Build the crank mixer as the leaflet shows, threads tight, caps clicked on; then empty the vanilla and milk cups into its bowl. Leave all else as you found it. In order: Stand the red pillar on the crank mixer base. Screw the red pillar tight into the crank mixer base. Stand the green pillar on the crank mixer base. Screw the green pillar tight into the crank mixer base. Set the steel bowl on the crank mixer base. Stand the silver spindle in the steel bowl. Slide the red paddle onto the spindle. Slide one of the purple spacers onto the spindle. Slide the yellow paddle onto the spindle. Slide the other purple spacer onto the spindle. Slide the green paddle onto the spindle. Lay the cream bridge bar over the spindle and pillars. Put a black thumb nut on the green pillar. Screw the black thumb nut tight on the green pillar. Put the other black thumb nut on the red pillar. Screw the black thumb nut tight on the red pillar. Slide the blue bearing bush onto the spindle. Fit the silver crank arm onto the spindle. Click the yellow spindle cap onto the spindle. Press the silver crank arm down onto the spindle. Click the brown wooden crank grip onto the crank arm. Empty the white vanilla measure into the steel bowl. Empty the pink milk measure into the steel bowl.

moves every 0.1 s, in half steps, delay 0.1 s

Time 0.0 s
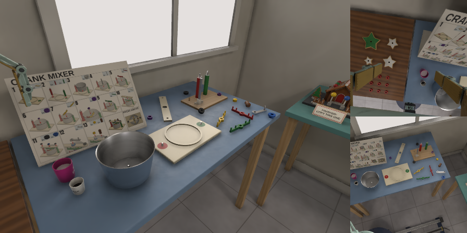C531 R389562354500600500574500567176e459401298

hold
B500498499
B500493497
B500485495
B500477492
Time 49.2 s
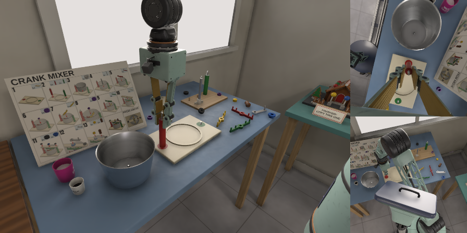C531 R495589399500600501427500568024e546401372

R496500500499580503500
R496500500499582503500
R496500500499582503500
R496500500499580503500
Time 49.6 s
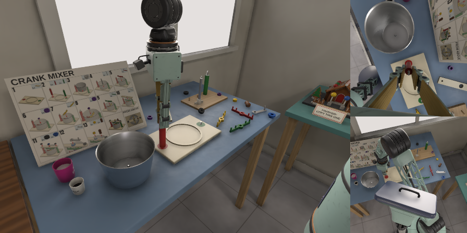C531 R495589398500600500479500598024e546401372

R494500502499580503500
R494500502499582503500
R494500502499582503500
R495500503499582503500
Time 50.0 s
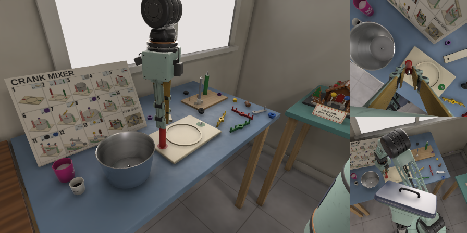C531 R495589398500600500538500592024e546401372

R495500503499582503500
R495500503499582503500
R495500503499582503500
R495500503499580503500
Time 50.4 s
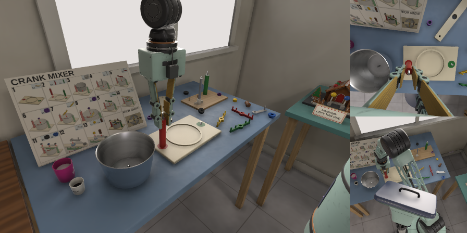C531 R495589398500600500588500547024e546402372

R496500505499580503500
R496500505499582503500
R498500504499582503500
R498500504502582503500
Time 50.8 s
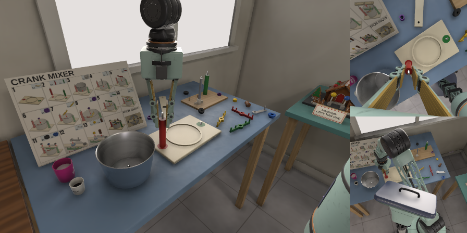C531 R495589398500600499600500496024e546402372

R498500504501580502500
R499500506501580502500
R499500506501582502500
R500500504501582502500
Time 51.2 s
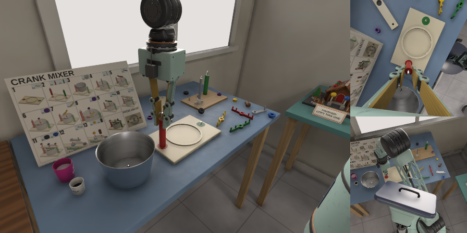C531 R495589398500600499575500434024e546402372

R500500504501582502500
R499500503501582502500
R499500503501580502500
R501500502501580502500
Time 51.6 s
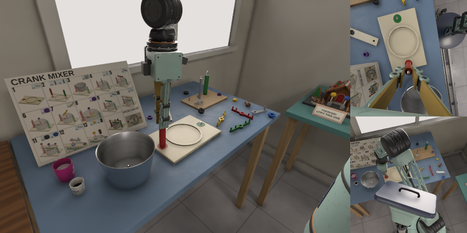C531 R494589398499600500523500403024e546402372

R501500502500582500500
R501500502500580500500
R501500502500554500500
hold
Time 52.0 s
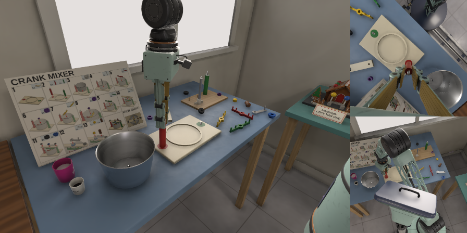C531 R494589398499600500473500404024e546401372

R501500502500504500500
hold
hold
R500500500500498500511
hold
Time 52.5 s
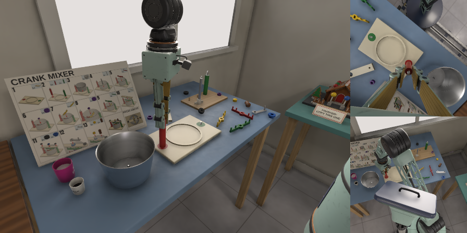C531 R494589398499600500469500405024e546401372

hold
hold
R500500500500498500500
R500500500500472500500
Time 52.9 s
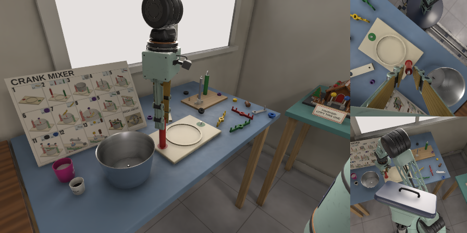C531 R495589398499600500470500405035e546401372

R500500500502440499500
R500500500502420499500
R500500500500416500500
R500500500500416500500
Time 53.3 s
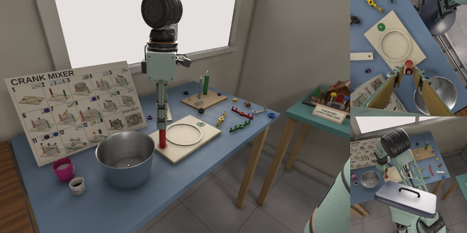C531 R494589398499600500515500401035e546401372

R500500500500416500500
R500500500500418500500
R501500502500418500500
R500500500502416499500
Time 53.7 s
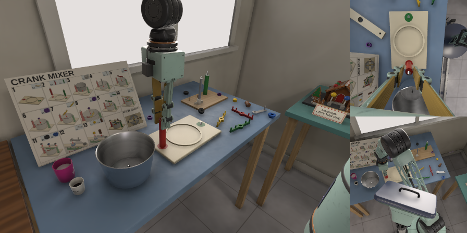C531 R495589399499600500570500428035e546401372

R500500500503416501500
R500500500500418500500
R500500500500418500500
R500500500500416500500
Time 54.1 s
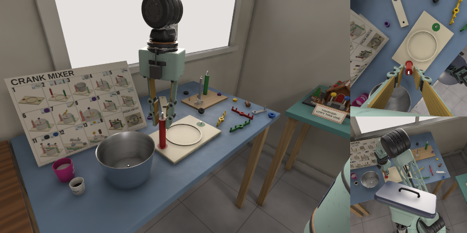C531 R495589399499600500598501482035e546401372

R502500499502416499500
R500500500502416499500
R499500498500418500500
R500500500500424500500
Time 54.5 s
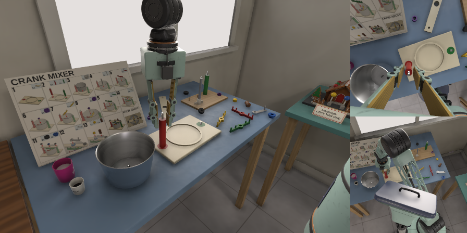C531 R495589398499600500590500544035e546401372

R501500502500452500500
R500500500500482500500
hold
R500500500500500500478
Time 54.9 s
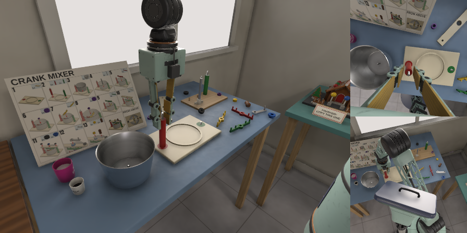C531 R495589398499600500573501568035e546401372

hold
hold
hold
R500500500500506500500
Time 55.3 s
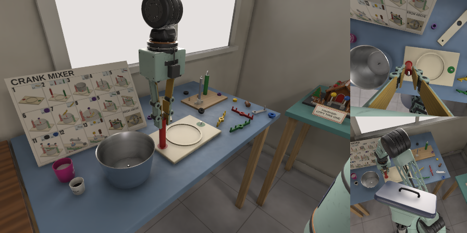C531 R495589398499600500573501568024e546401372

R500500500500536500500
R500500500500568500500
R500500500500582500500
R500500500498584501500
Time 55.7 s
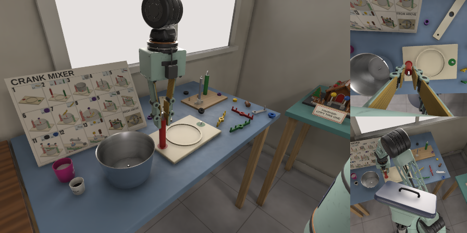C531 R495589399499600500591501540024e546401372

R499500498498582501500
R497500499498582501500
R497500499498582501500
R497500499498566501500
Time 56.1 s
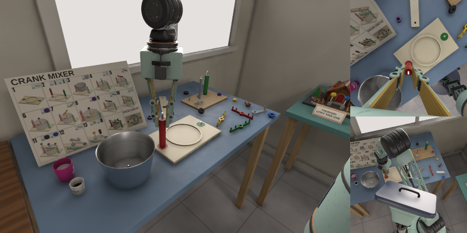C531 R495589399500600500598501480024e546401372

R497500499498544501500
R497500499498530501500
R497500499498528501500
R497500499498528501500
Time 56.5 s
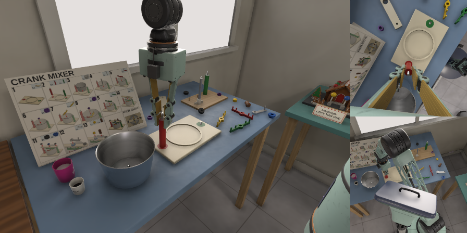C531 R495589399500600500587500450024e546401372

R497500499498528501500
R497500499500530500500
R497500499500530500500
R496500500501530502500
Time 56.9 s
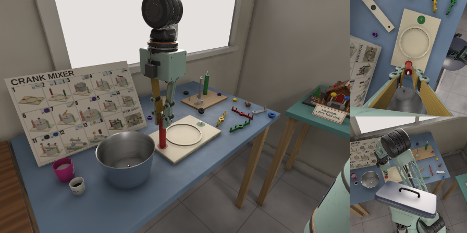C531 R495589398500600500575500433024e546402372

R497500502499530503500
R500500500500494500500
hold
hold
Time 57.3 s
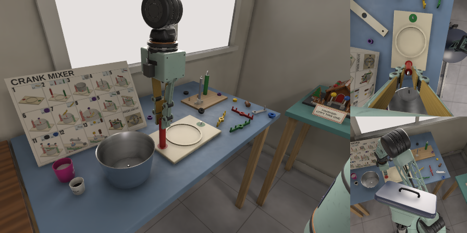C531 R495589398500600500570500429024e546401372

hold
hold
R500500500500510500500
R500500500500524500500
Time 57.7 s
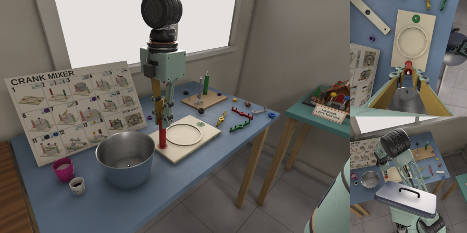C531 R495589398500600500570500429024e546401372

R500500500500532500500
R500500500500532500500
R500500500500532500500
R500500500500532500500
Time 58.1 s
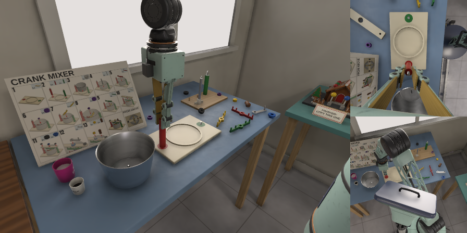C531 R495589398500600500554500416024e546402372

R500500500500522500500
hold
hold
R500500500500502500511
